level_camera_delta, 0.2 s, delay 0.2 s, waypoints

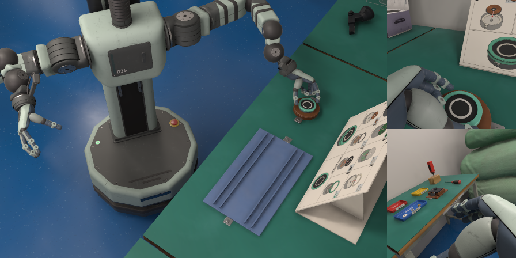R -413 1090 791, 79 45 -41, -44 -5 -90, 81, tips 13 -10 103, 18 89 104, 3 90 105, -11 90 102. L 378 1267 1077, 10 67 -74, -99 -2 -15, 42, tips 13 -2 104, 13 -76 106, 5 -37 62, -8 -34 55. Base. Camera 2089, -1 80 60, 100 1 0

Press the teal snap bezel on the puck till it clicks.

R499500500500500500500 L501478506500500500499t500500500i500500500m500500500r500500499 B500500500
